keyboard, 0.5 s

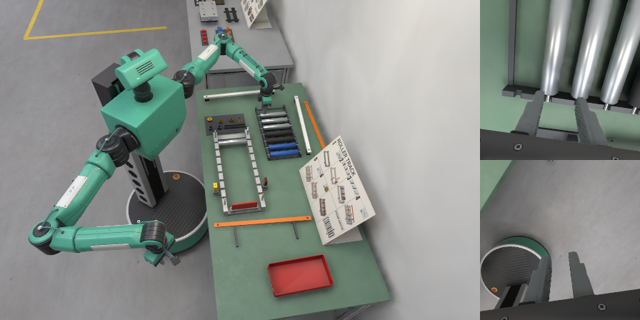R -247 1157 415, 0 100 0, -51 0 -86, 22. L 180 1262 1336, 0 100 0, 13 0 -99, 39. Base. Camera 1350, 2 80 61, 100 -3 0

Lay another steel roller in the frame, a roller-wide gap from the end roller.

L> d2 w13 q1
